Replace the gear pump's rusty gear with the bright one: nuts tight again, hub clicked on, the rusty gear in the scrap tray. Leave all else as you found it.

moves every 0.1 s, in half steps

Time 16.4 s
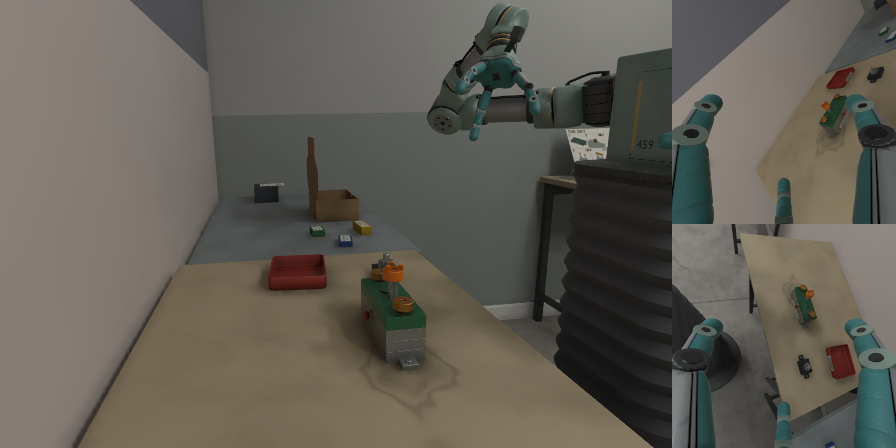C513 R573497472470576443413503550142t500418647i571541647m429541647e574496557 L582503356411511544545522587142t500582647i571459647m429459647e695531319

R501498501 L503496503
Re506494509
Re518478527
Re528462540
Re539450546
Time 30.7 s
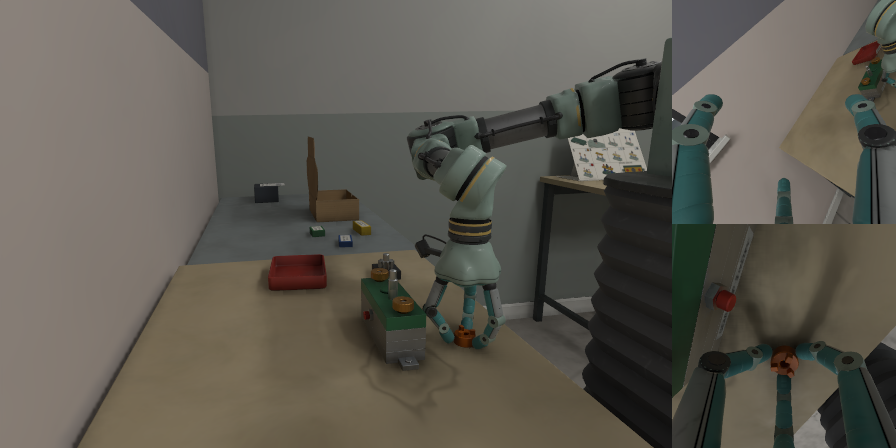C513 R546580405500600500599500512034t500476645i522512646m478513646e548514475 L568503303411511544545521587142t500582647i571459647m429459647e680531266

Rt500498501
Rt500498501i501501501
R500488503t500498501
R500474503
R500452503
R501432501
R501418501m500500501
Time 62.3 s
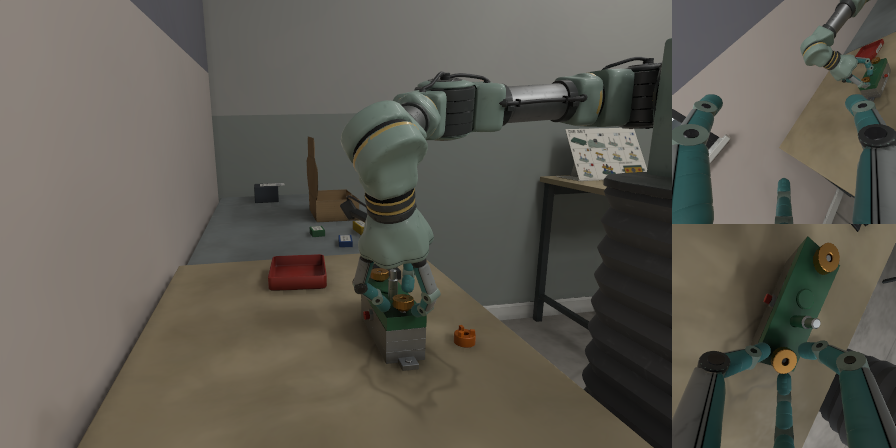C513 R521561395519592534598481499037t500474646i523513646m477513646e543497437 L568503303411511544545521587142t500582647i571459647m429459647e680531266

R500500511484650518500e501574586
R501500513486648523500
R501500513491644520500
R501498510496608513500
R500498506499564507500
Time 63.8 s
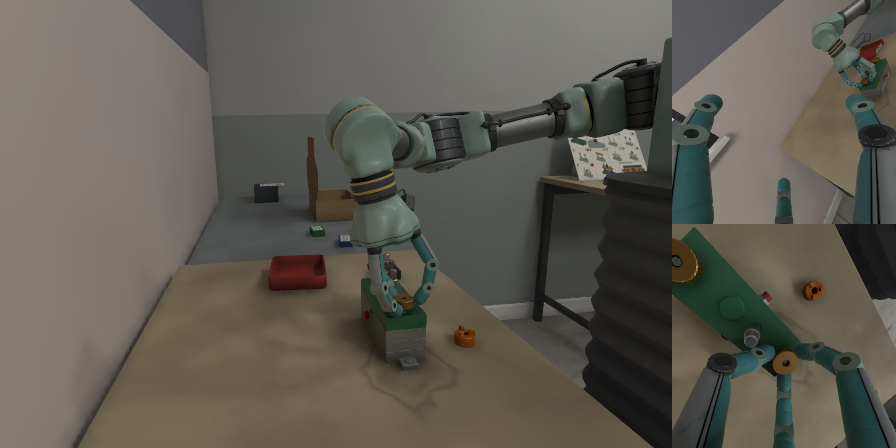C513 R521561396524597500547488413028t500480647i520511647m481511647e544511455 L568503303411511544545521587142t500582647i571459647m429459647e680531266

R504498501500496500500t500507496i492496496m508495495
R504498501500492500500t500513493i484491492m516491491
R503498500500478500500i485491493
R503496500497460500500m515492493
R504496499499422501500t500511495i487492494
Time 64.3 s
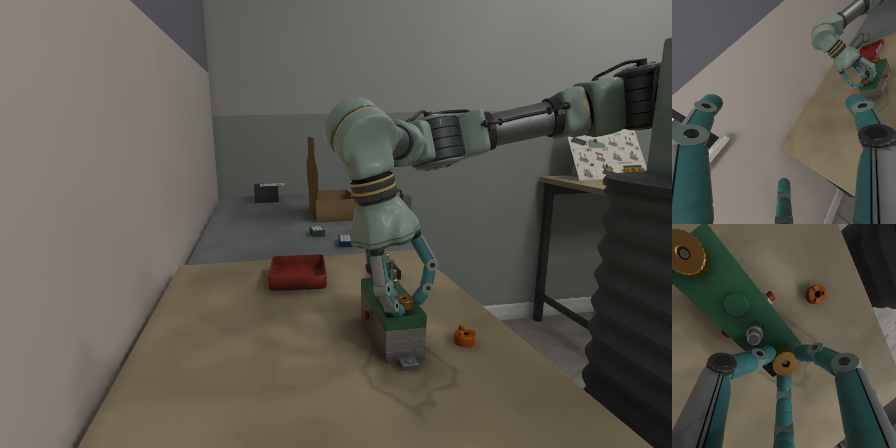C513 R521562396524597502556488418025t500481646i519511646m482510646e544510454 L568503303411511544545521587142t500582647i571459647m429459647e680531266

R504496499500388500500i487492493
R506496497500360500500
R506496497501350499500t500513494i485491492m517491491
R507496499500346500500t500514493i484490491
R507496501500344500500t500515493i483490490m518490490e497460486
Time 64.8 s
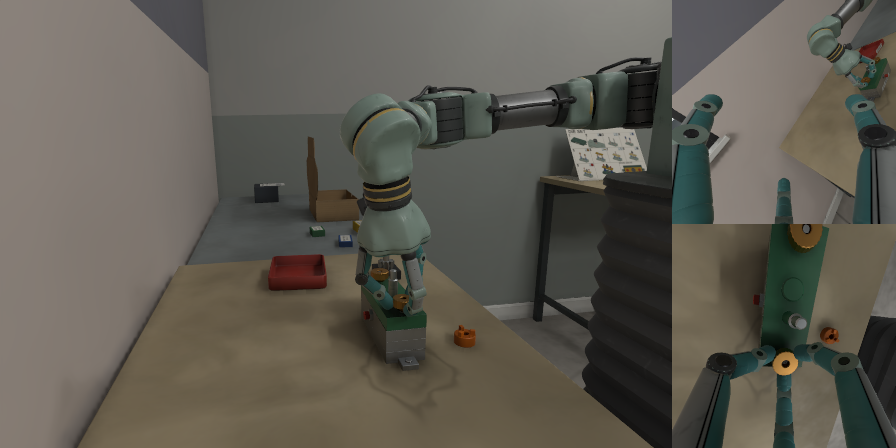C513 R521562395513597520599488491025t500481646i519510646m483510646e542499448 L568503303411511544545521587142t500582647i571459647m429459647e680531266

R507496501500344500500t500516492i481489489m519489489
R508496503501344499500
R507496504501344499500m520489488
R508496506500344500500
R507496507500344500500
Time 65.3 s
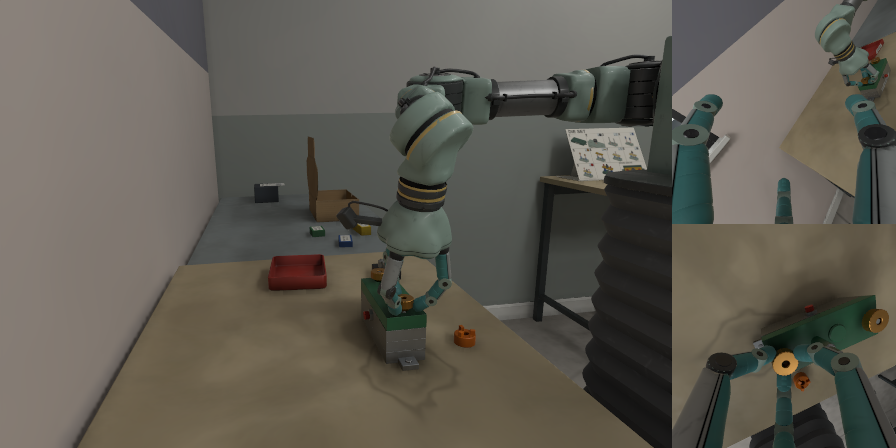C513 R521562395489597521555488583024t500481646i518510646m483510646e542492451 L568503303411511544545521587142t500582647i571459647m429459647e680531266

R506496509500344500500e502482557
R503496509500344500500
R503496509500346500500
R501496510500354500500
R500496508500368500500
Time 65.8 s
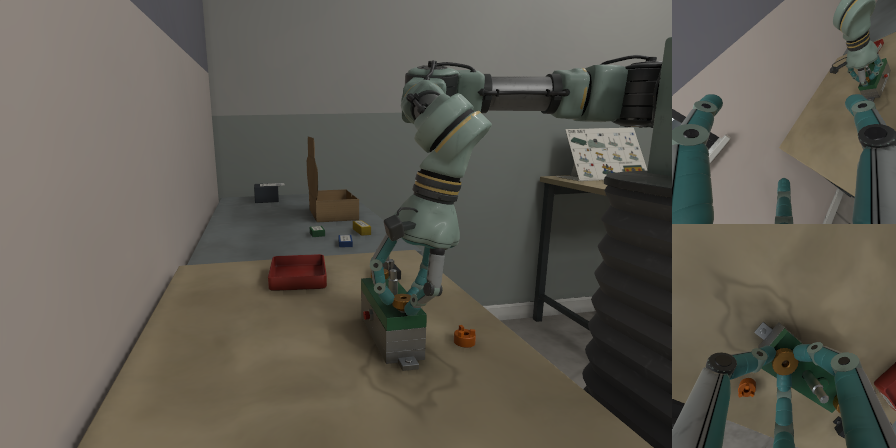C513 R522562395476597501453488588024t500481646i519510646m483510646e543488463 L568503303411511544545521587142t500582647i571459647m429459647e680531266

R500496506500408500500
hold
hold
R500496503
hold
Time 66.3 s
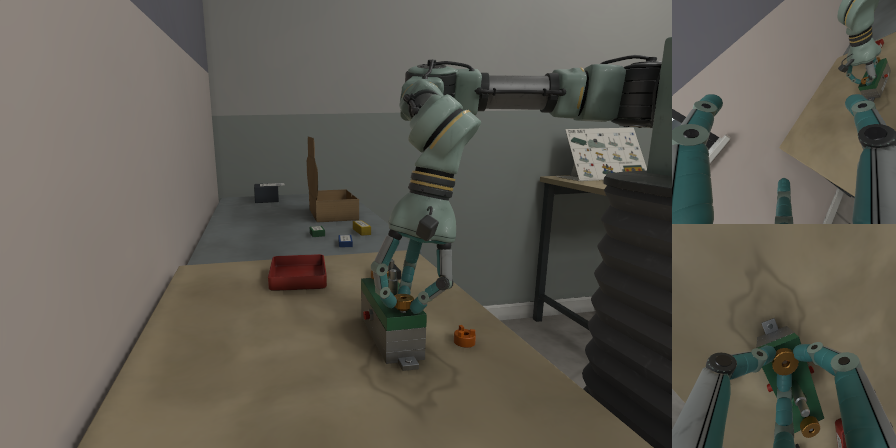C513 R522562396478597491423488562024t500481646i519510646m483510646e544487469 L568503303411511544545521587142t500582647i571459647m429459647e680531266

R500496503499500501500
hold
hold
Rt500508496i490494495m510494495
R500496503500504500500t500501500i499500500m501500500
R500496503500516500500t500499500i501501500m499501500
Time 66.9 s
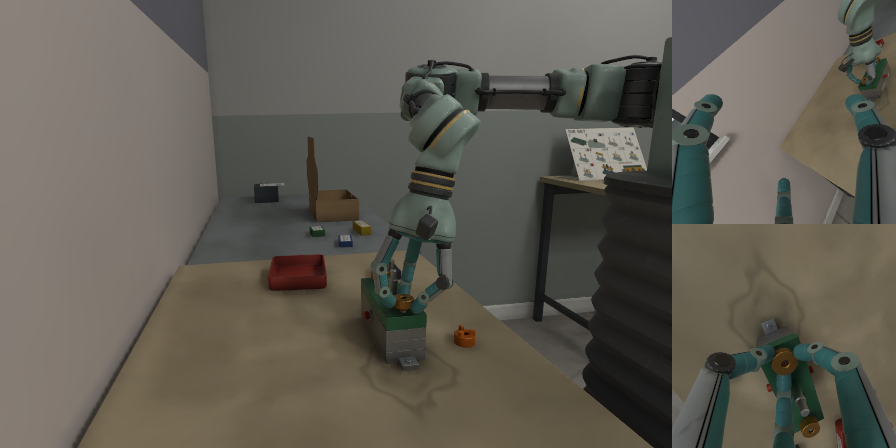C513 R522561396478597491423488563027t500479646i520510646m482511646e544487469 L568503303411511544545521587142t500582647i571459647m429459647e680531266

R501496501500534503500t500498500i502502500m498501500
R503496500500572508500t500497500i503502500m497502500
R506496497500610517500
R506496494503638525500t500499499i501500500
R504496493508650528500
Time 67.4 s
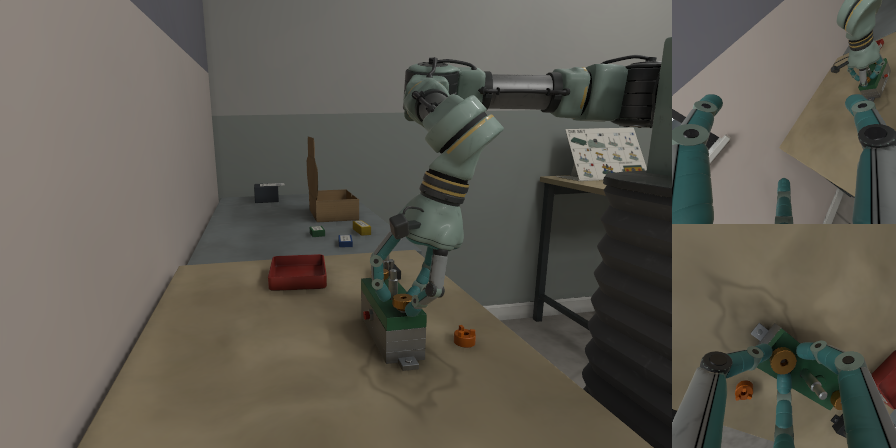C513 R522561396469595509474483595034t500476646i522512646m479513646e543487461 L568503303411511544545521587142t500582647i571459647m429459647e680531266

R501496493510654524500t500498500i500501500m499501500
R499496493508656514500m499501500e501524390
R496496496504656507500i501501500m498501500
R496496499501656501500t500499500
R494498503501656501500
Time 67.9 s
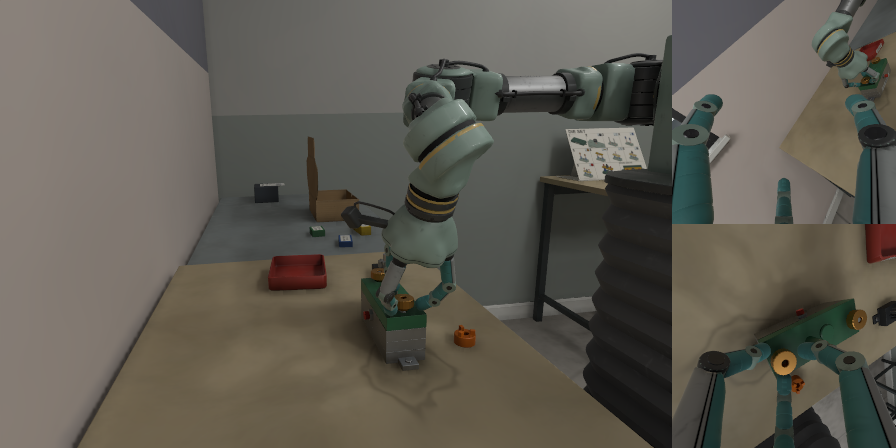C513 R521561395490592539572480566037t500474646i523513646m477514646e543490441 L568503303411511544545521587142t500582647i571459647m429459647e680531266

R496498504500656500500
R496498504499654501500
R497498506493654504500
R497500508487652510500e498564552
R498502513483650520500
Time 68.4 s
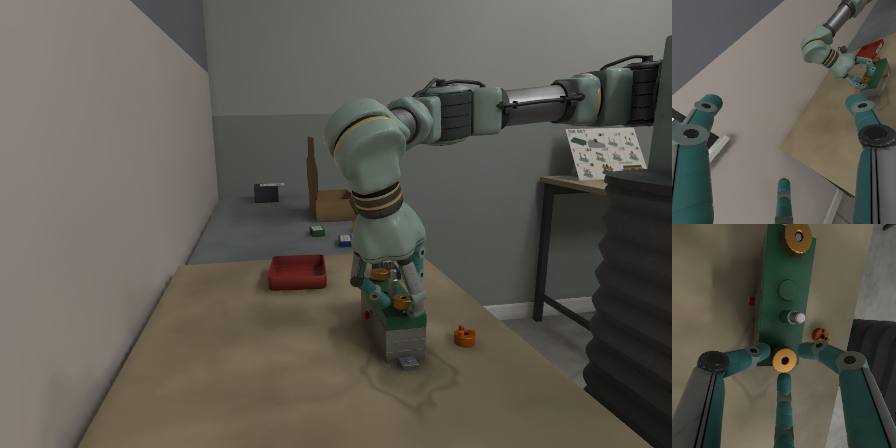C513 R521561395526593525593482469037t500474646i523513646m477514646e543498439 L568503303411511544545521587142t500582647i571459647m429459647e680531266

R500502514486650523500
R501498513493644521500
R503496509496608513500
R503496506499564507500
hold
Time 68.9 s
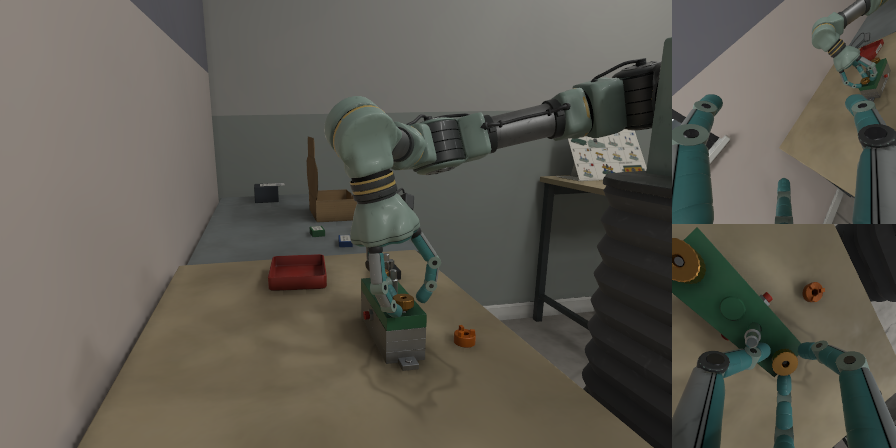C513 R521561396524597499547488412037t500474646i523513646m477514646e544512455 L568502303411511544545521587142t500582647i571459647m429459647e680531266

hold
hold
hold
R503498503500498500500t500504500i497498500m504498500
R501498501
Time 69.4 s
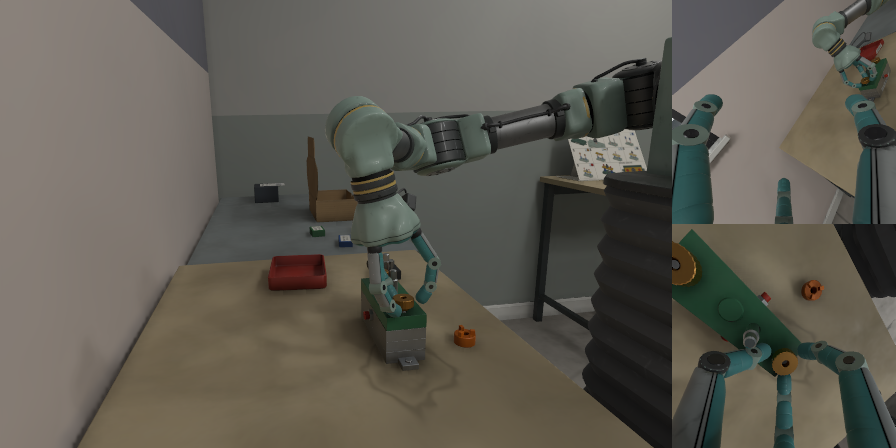C513 R521561396524597499546488412034t500476646i522512646m478513646e544513456 L568503303411511544545521587142t500582647i571459647m429459647e680531266

Rt500504500i497498500m504498500
R501498501500498500500t500504500i497498500m504497500e496488493
R501498501500496500500t500504500i496498500
Rt500499500i500501500m501499500
R503498503500494500500t500505498i492496497m507496497
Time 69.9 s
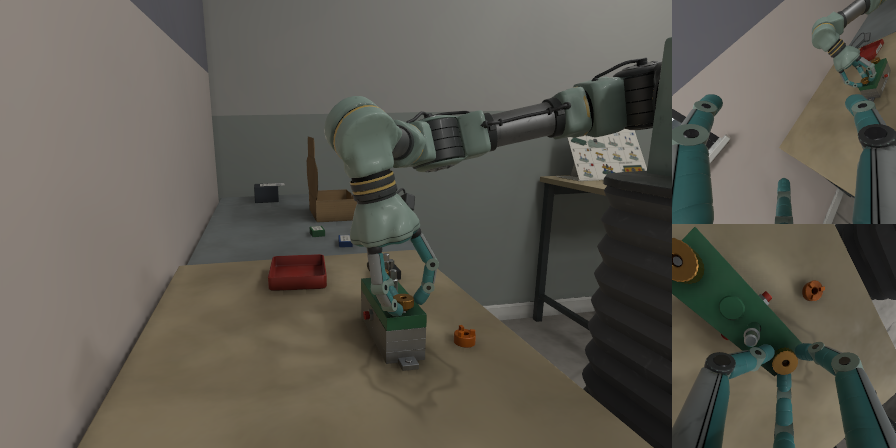C513 R521561395524597500547488413029t500478647i520512647m481511647e544511455 L568503303411511544545521587142t500582647i571459647m429459647e680531266

R503498503500490500500t500512495i484491492m515491492
R503498503500478500500t500512495i485491492
R501496501500460500500
R503496500500424500500
R503496497500388500500i487491493
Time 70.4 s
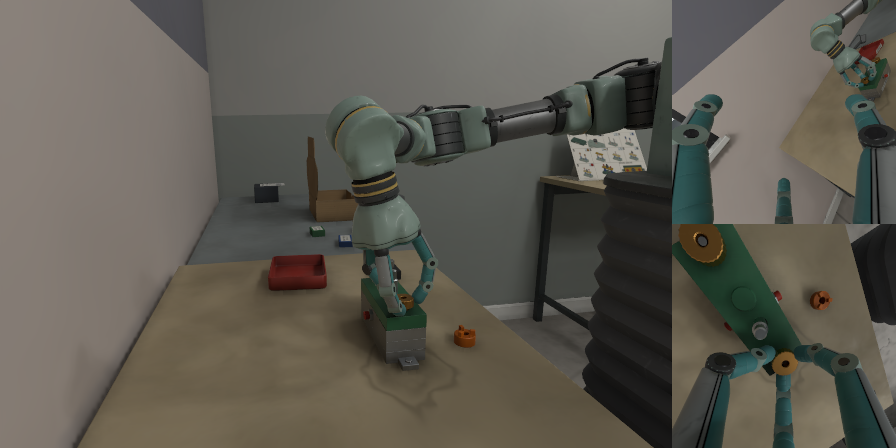C513 R521561395523597506569488429025t500480646i518511646m482509646e543508453 L568503303411511544545521587142t500582647i571459647m429459647e680531266

R504496499500362500500m515493492
R506496497499350499500
R507496499500344500500
R506496500500344500500e497458486
R507496501500344500500i488490493m515494493
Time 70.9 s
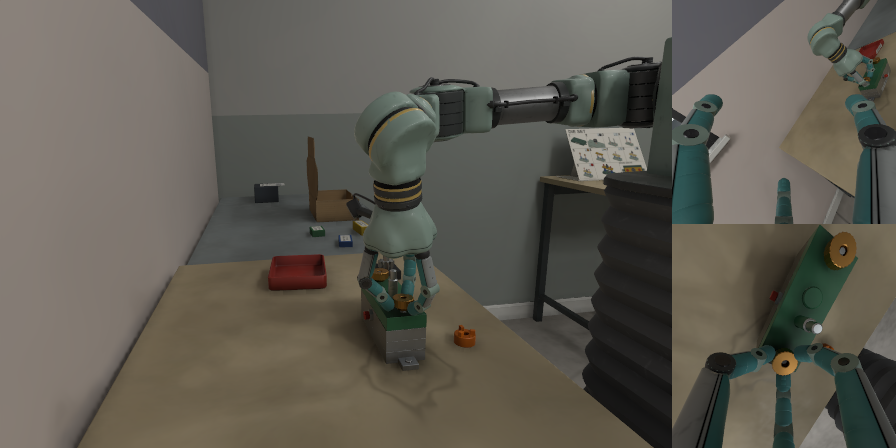C513 R521561395506597523597489523025t500480646i518511646m482510646e542497448 L568503303411511544545521587142t500582647i571459647m429459647e680531266

R507496501501344499500
R507496504501344499500
R506496506500344500500e500472537
R506496506500344500500e501480550
R504496507500344500500t500511495i487490493m516493493e502482554
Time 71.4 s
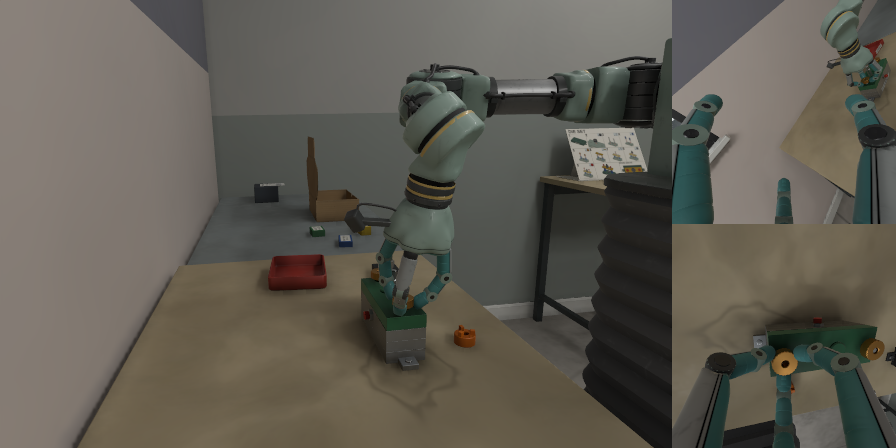C513 R522561395482597517525488596025t500480646i518511646m482510646e542491453 L568503303411511544545521587142t500582647i571459647m429459647e680531266

R504496507500344500500t500513494i485488491m518492491
R503496509500346500500t500515493i483487490m520491489
R503496509500354500500i482487489m521490488
R501496507500368500500m521491489
R500496506500408500500t500515492
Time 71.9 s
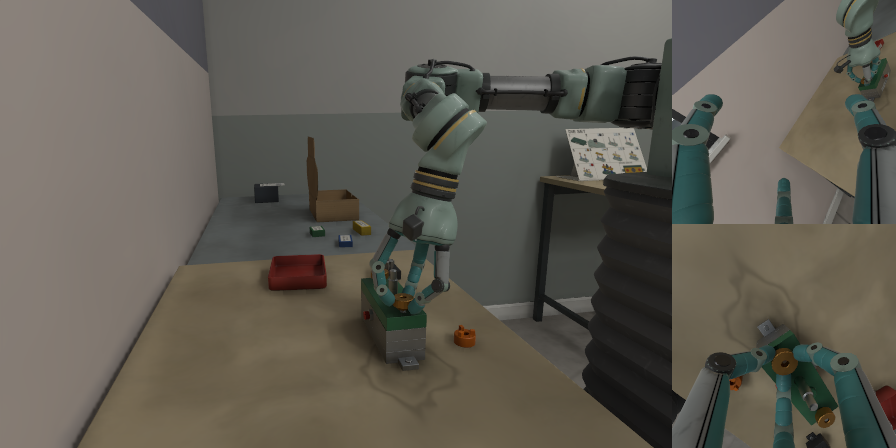C513 R522561396477597494432488573024t500480646i518510646m483510646e543487466 L568503303411511544545521587142t500582647i571459647m429459647e680531266

R501496504500448500500
hold
hold
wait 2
R500496503500502500500t500508497i490493495m511495495
R500496503500506500500t500501500i499500500m501500500
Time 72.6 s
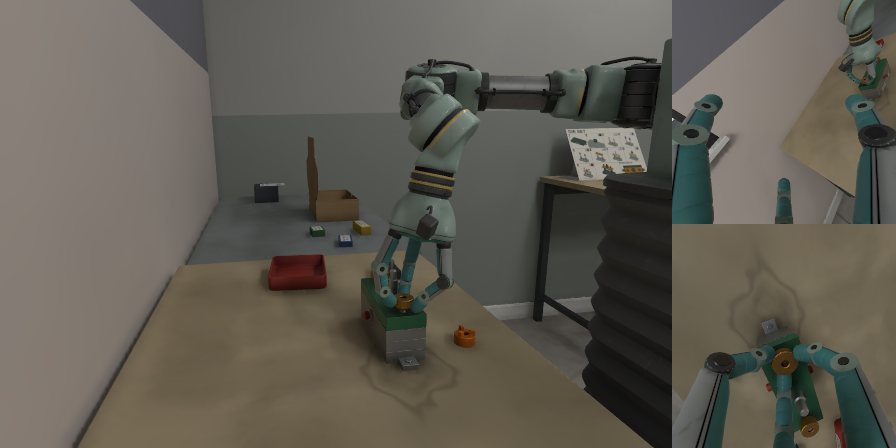C513 R522561396478597491422488562025t500480646i518510646m483510646e544487469 L568503303411511544545521587142t500582647i571459647m429459647e680532266

R501496501501516499500t500499500i501501500m499501500
R501496501501534496500t500498500i502501500m498502500
R500498500502572487500t500497499i502501499m498502499
R499498499500610480500t500498499
R499498499497638475500
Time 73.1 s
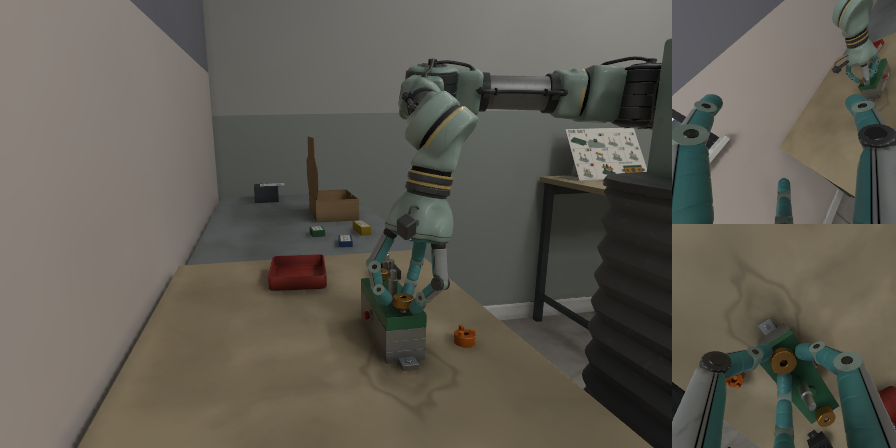C513 R521561396482598498446491583032t500476645i521511646m480512645e543487464 L568503303411511544545521587142t500582647i571459647m429459647e680531266

R500498500493650473500t500499501i502501501m498501501
R500498503489646477500t500498501i502501501m498501501
R499498504486634480500i502501501m498501501
R500498506490596487500
Rm499500500
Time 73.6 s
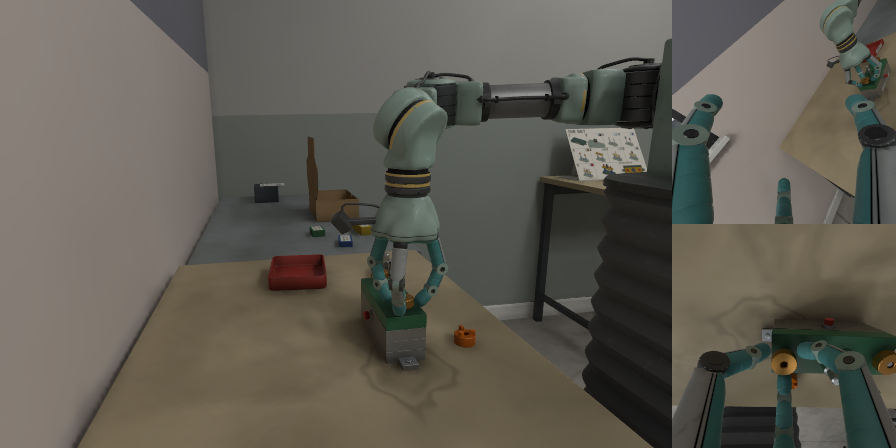C513 R521561396499600501536499593036t500474646i523513646m478513646e543494462 L568503303411511544545521587142t500582647i571459647m429459647e680531266

Rt500499500i500501500m499500500
hold
hold
hold
Rt500504500i496498500m504498500
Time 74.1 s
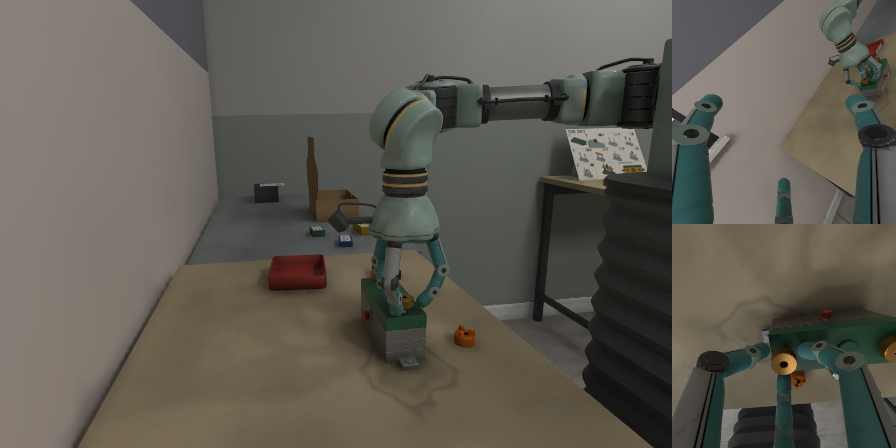C513 R521561395500600501544499590038t500473646i523513646m477513646e543494462 L568503303411511544545521587142t500582647i571459647m429459647e680532266

R503496503499498501500
Rt500504500i496497500m504498500
R501496501499496501500t500504500i496497500m504497500
Rt500504500i496497500m504497500
R500498503500496500500t500502500i499500500m504497500
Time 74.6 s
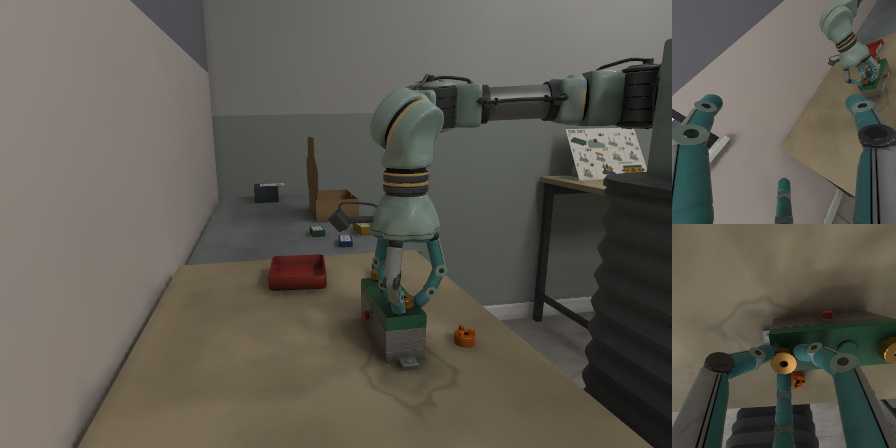C513 R521561395500600500542500591027t500479647i518511647m482511647e543494463 L568503303411511544545521587142t500582647i571459647m429459647e680532266

R500498503500496500500t500505498i492496496m507496496
R501498501500492500500t500511494i484491491m515491491
R501498501500478500500m515492491e500502497
R501496501500460500500m515492492
R501494501500426500500t500510496i486490493
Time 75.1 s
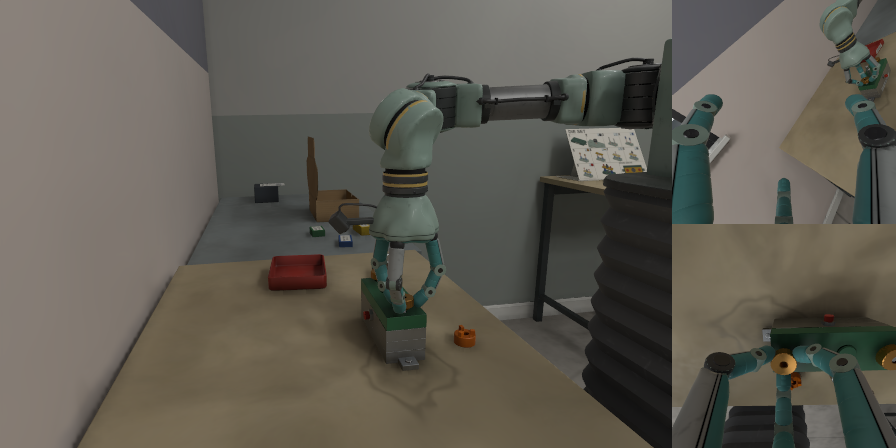C513 R521561395500600500533500594024t500480645i517511646m483510646e543494462 L568503303411511544545521587142t500582647i571459647m429459647e680532266

R501492501500392500500i486490492m516492492
R501492501500368500500t500511496
R501492501500358500500t500512495i485490491m517491491
R503494503500370500500t500514494i482489490m519490490
R503496503499392499500t500515493i480488489m521489488
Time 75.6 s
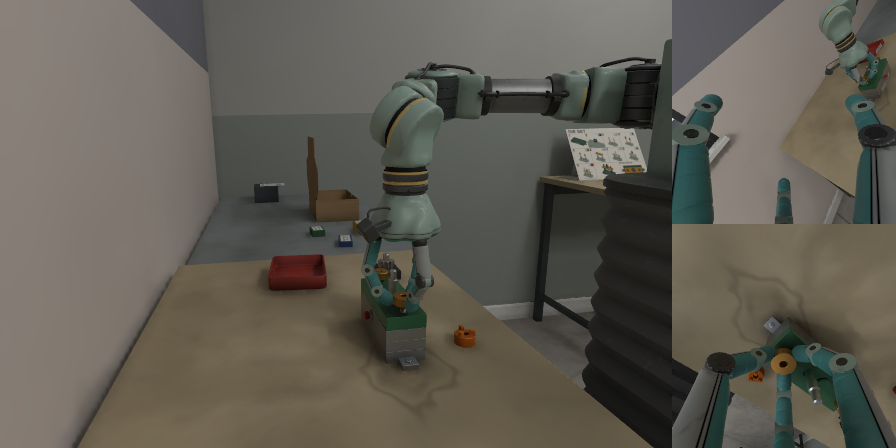C513 R521561395500600501453499588023t500480646i517510646m483510646e543489461 L568503303411511544545521587142t500582647i571459647m429459647e680532266

R501496504499430499500i480488488
R501496504499462499500m520489488
hold
hold
hold
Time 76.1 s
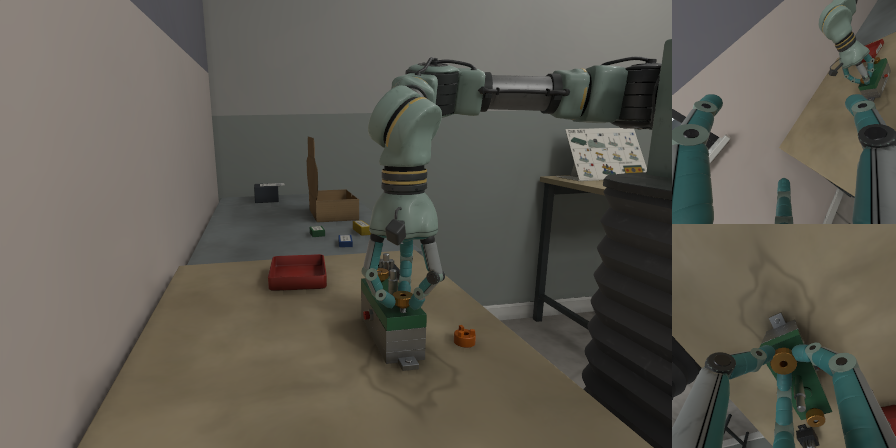C513 R521560396500600500428500569023t500480646i517509646m484510646e543487461 L568503303411511544545521587142t500582647i571459647m429459647e680532266

hold
R501482501
R503470500500504500500
R507462496500514500500
R514468489500530500500
R521484482500554500500e497510486
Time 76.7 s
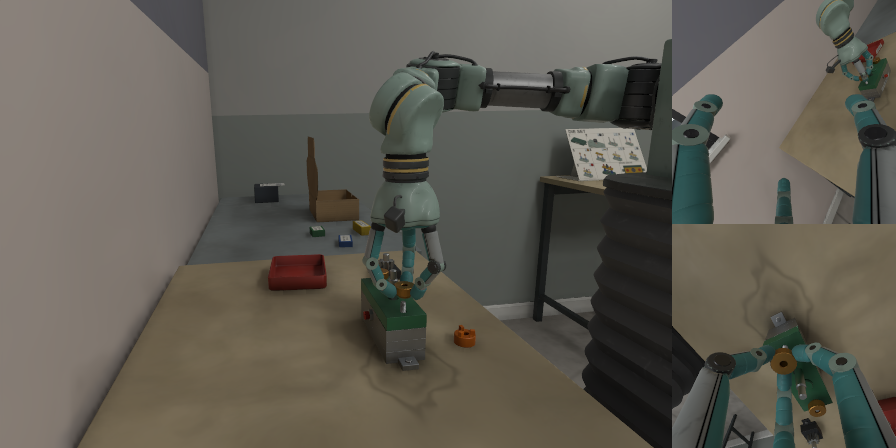C513 R522556395501600500432500574023t500480646i517509646m484510646e543485461 L568503303411511544545521587142t500582647i571459647m429459647e680532266

R527498473501574501500
R531510466500588500500
R536514462500594500500
R537514461499596501500
R538514462500598500500
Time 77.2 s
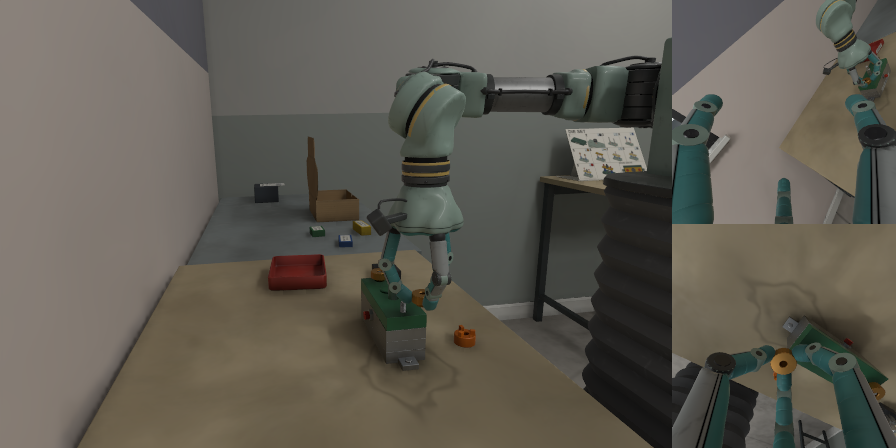C513 R528557388500600500483500598023t500480646i517509646m484510646e542489457 L568503303411511544545521587142t500582647i571459647m429459647e680531266

R536514462500598500500t500516492i479490488m519488489
R537516464500600500500
R536520462500598500500
R537526464500596500500e503552466
R530540468500582500500
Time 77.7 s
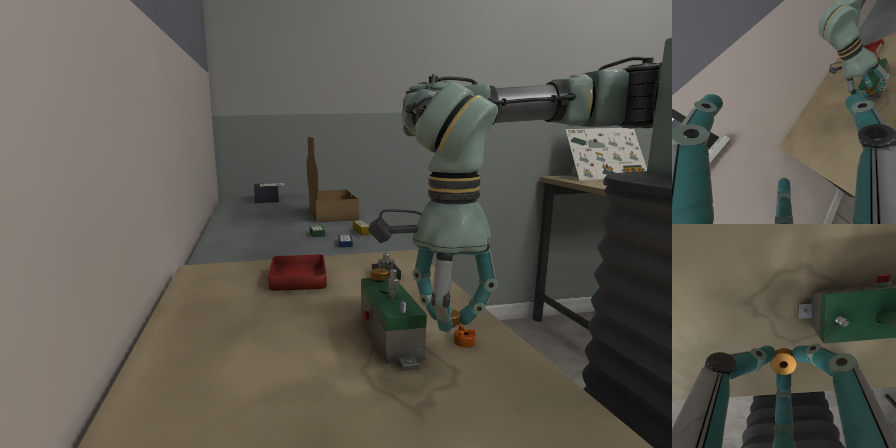C513 R535561380500600500548500588023t500480646i517510646m483510646e542497450 L568503303411511544545521587142t500582647i571459647m429459647e680531266

R524556476500564500500
R516572487500542500500
R509578494
R506572500499510501500i480488488m520489488
R503558503
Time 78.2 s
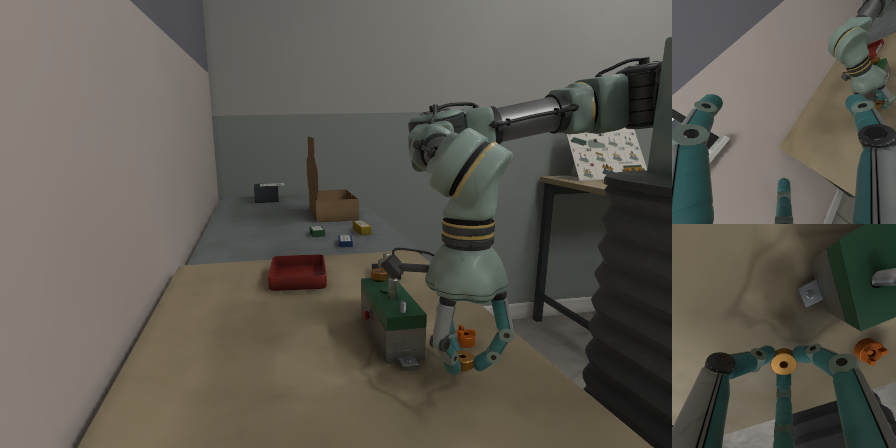C513 R538575376501600500572499569023t500480646i517510646m483510646e544509446 L568503303411511544545521587142t500582647i571459647m429459647e680531266

R503536503
hold
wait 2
R501498501
hold
Rt500508497i489494495m510494495
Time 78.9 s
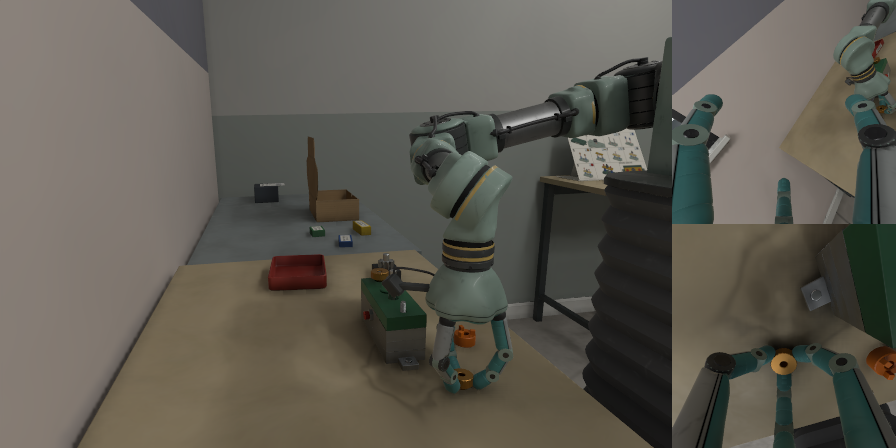C513 R538580376500600500572500569023t500480646i517510646m483510646e544512446 L568503303411511544545521587142t500582647i571459647m429459647e680531266

Rt500501500i499500500m501500500
Rt500499500i501501500m499501500
Rt500497500i502501500m498501500
Rt500496499i503501499m497501499
Ri503501500m497501500
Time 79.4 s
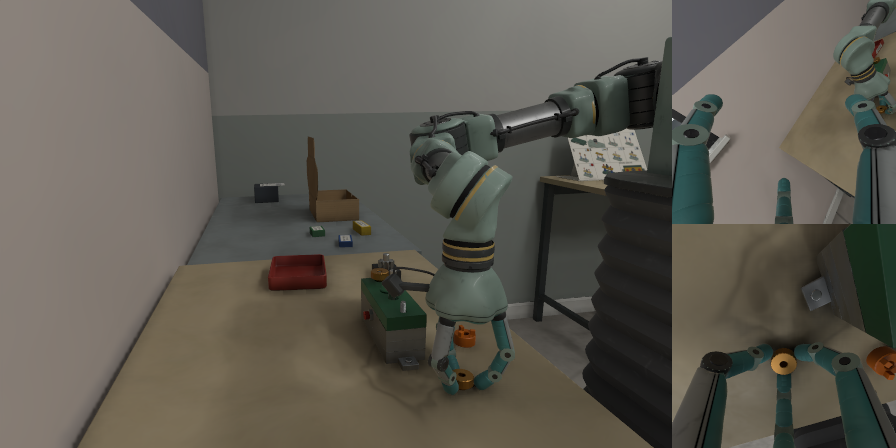C513 R538580376500600500572500569031t500476646i520511646m480511646e544512446 L568503303411511544545521587142t500582647i571459647m429459647e680531266

Ri503502500m497502500
Rt500499501
Rt500499501i502501500m498501500
Rt500499501
R501488501t500499500
R501474501t500499500
R501452501
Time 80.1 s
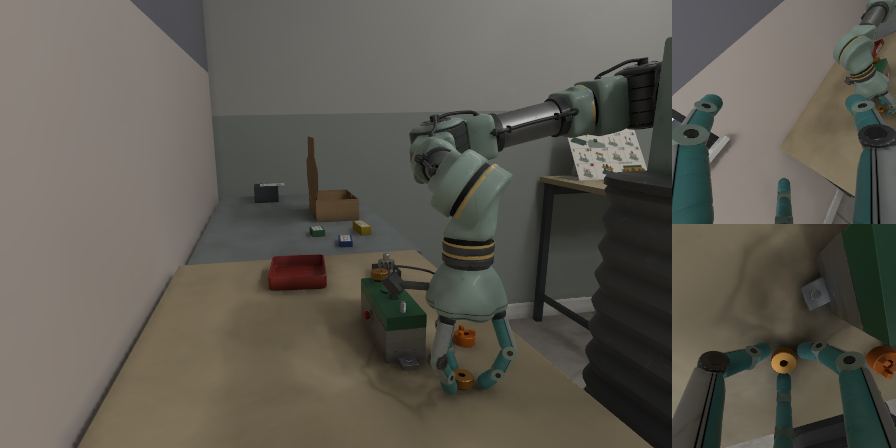C513 R538579376500600500572500569037t500473646i523513646m477513646e544511446 L568503303411511544545521587142t500582647i571459647m429459647e680531266

R503432503
R501416504
R501408504
R501406504
R501406504
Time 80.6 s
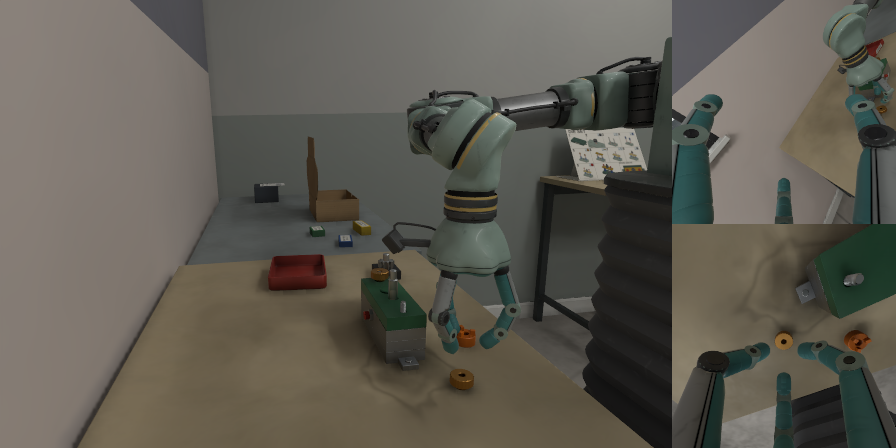C513 R538564376500600499572500569037t500473646i523513646m477513646e543501447 L568503303411511544545521587142t500582647i571459647m429459647e680531266

R498410513501508499500
R491418525500518500500e497454514
R483436548500538500500e498470538
R471460573500558500500e501490561
R461480597500576500500e504506583 Le497498497
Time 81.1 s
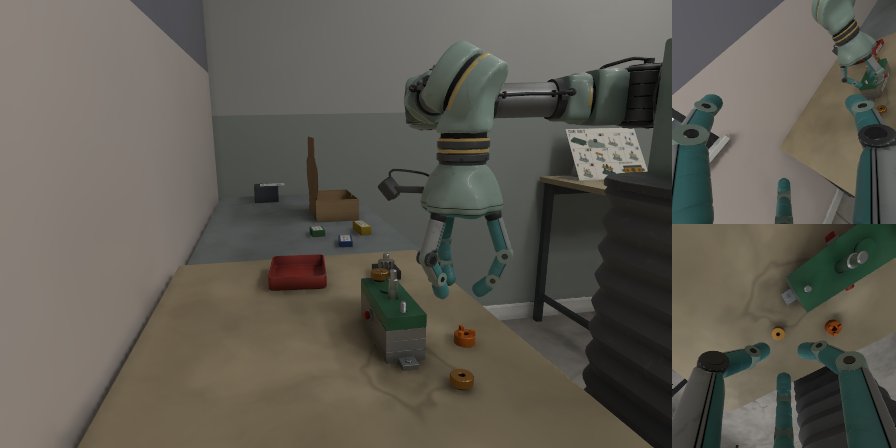C513 R535549382500600500583500556037t500473646i523513646m477513646e542493453 L568503303411511544545521587142t500582647i571459647m429459647e680531266

R452492614500588500500e509516598
R451496624500594500500e513522599
R450498625500598500500e518516598
R451500627501598499500e523520598
R450500625501598499500e526516592
